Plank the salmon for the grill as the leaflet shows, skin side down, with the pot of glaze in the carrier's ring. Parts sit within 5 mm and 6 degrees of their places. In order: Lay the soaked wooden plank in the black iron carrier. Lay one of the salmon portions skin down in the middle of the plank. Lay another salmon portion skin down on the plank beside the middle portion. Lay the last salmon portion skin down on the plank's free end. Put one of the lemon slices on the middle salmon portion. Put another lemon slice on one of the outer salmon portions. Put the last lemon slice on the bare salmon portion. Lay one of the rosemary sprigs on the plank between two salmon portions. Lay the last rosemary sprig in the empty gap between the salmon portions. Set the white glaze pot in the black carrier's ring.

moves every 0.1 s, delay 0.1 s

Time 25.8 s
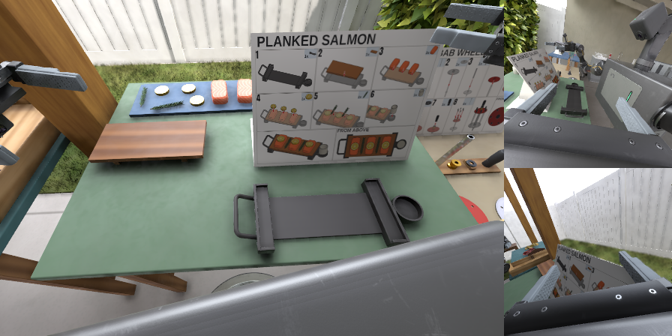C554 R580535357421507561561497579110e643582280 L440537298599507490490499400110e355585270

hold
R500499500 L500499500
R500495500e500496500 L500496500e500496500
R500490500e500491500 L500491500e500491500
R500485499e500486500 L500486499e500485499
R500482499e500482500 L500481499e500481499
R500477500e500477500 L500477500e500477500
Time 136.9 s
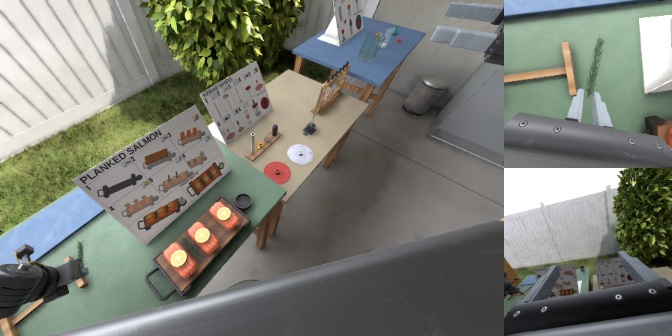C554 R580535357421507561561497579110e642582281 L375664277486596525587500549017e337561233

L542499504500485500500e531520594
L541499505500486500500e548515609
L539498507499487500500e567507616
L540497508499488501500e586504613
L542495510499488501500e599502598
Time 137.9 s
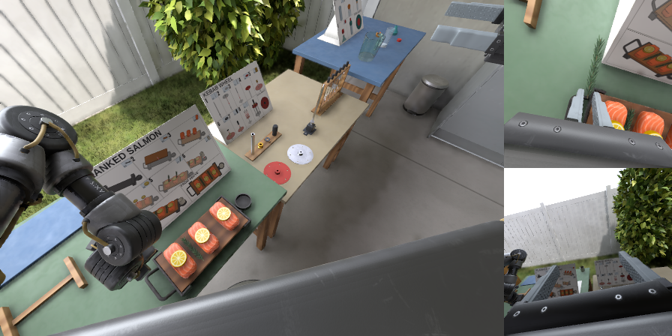C554 R580535357421507561561497579110e642582281 L421660285477596518560500580017e415562318

L557491518e558480508
L557491518
L557491519499501500500
L557492520500503500500
L557494521500505500500
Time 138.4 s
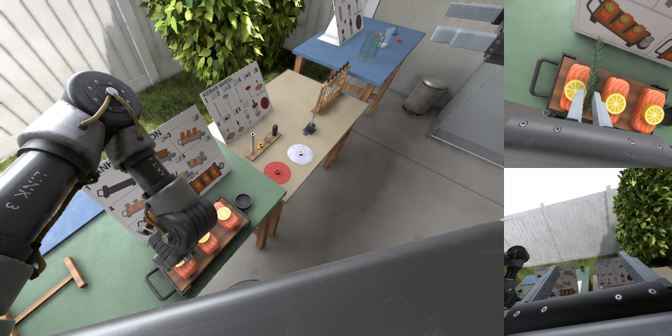C554 R580535357421507561561497579110e642582281 L447656293476596517559500581017e436554320

L554497521500505500500
L547501519500505499500
L537506516500505499500
L524511512
L512512507
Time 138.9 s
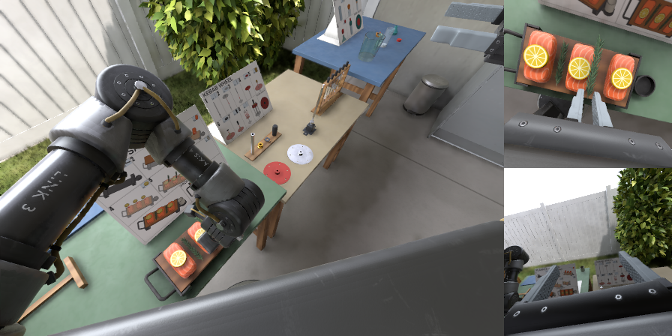C554 R580535357421507561561497579110e642582281 L472656302478596519566500575017e451553318

hold
L501502501
hold
hold
L499509500501501500500
L499518501
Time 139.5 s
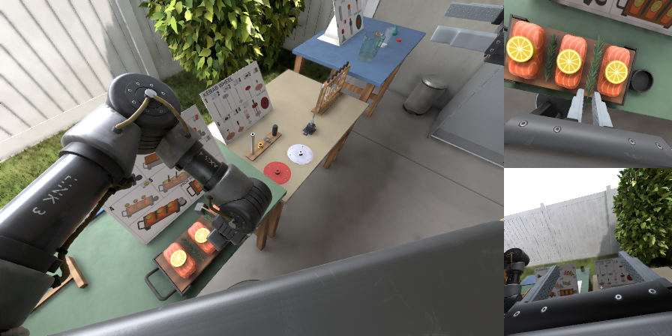C554 R580535357421507561561497579110e642582281 L474659304478596519566500575017e451555318

L499524502
L498523503
L497522502e491526498
L498518501500500500504e487528498
L498511501e490520498
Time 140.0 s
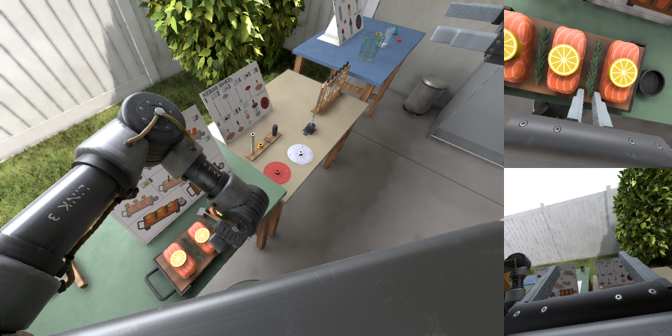C554 R580535357421507561561497579110e642582281 L473669304478596520567500574017e449567317

hold
hold
hold
hold
hold
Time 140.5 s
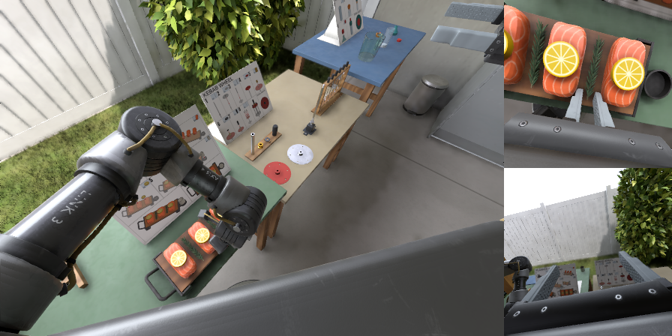C554 R580535357421507561561497579110e642582281 L473671305478596520567500574021e448569317

hold
hold
R497509503498502498500 L501490498
R495520507495504496500 L502480498
R493534512493506494500 L503469497
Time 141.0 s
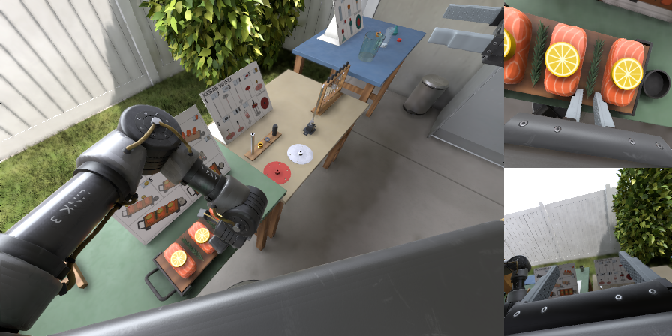C554 R579537358422509562562497578110e642582281 L473669304478596520567500574021e448568317

R493544514492506492500e502501494 L502466499e504465504
R496554515491506491500 L497468506498500498500e495459505
R500559515490506491500 L490474513497500497500e479461507
R505562514489506490500 L484481521496500496500e463472507
R506561514488505488500 L483486524496500496500e460483505
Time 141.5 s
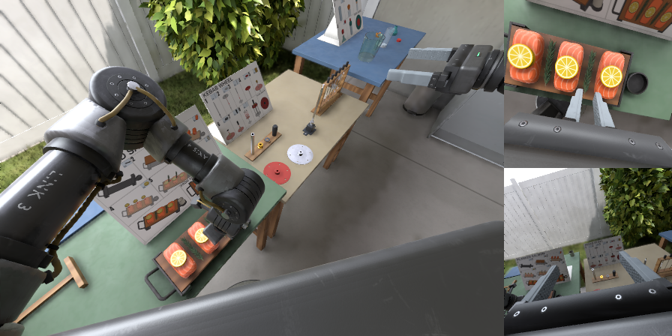C554 R577561365431528567569500572110e642583279 L472655307481596518567500574021e446553320

R508553513486503486500 L490487522499500499500
R508546511485502485500 L499486516501500501500
R510535509485502485500 L506484511503500504500
R509527507486501486500 L507485509504500505500
R508517506488501487500e512408504 L505490506
